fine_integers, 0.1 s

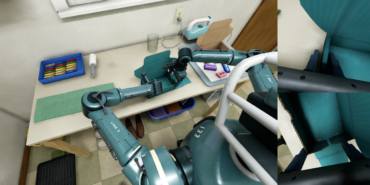R 498 -100 66, 11 1 -99, 99 -1 11, 91. L 522 91 32, 63 7 -77, 6 -100 -4, 28. Base. Camera 74 258 705, 52 -15 -84, -31 -95 -2
49781,-10026,6568,21812,21529,1348,9058,52190,9144,3164,-29042,-684,-10392,2794,0,0,0

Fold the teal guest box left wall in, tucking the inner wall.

49768,-10136,5879,21950,21617,1060,9023,52289,9008,3657,-29285,-875,-10656,2775,2,8,4
